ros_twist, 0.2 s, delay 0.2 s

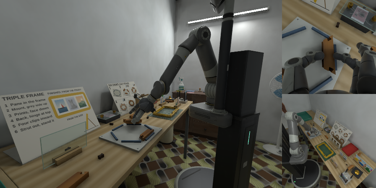R 257 559 57, 38 51 -77, 85 -53 7, 25, tips 0 -26 158, 30 94 176, 0 23 160, -30 94 176. Base. Camera -488 917 361, 86 -48 -16, -49 -87 0

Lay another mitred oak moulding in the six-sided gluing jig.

twist: {linear: {x: 0.000, y: -0.003, z: 0.000}, angular: {x: -0.01, y: 0.01, z: -0.01}}
gripper: {position: 0.011}
thumb: {thumb_x: 0.000, thumb_y: -0.012, thumb_z: 0.006}
index: {index_x: 0.000, index_y: 0.000, index_z: 0.000}
middle: {middle_x: 0.000, middle_y: 0.017, middle_z: 0.008}
ring: {ring_x: 0.000, ring_y: 0.000, ring_z: 0.000}
cmd_vel: {linear: {x: 0.000, y: 0.000}, angular: {z: 0.00}}
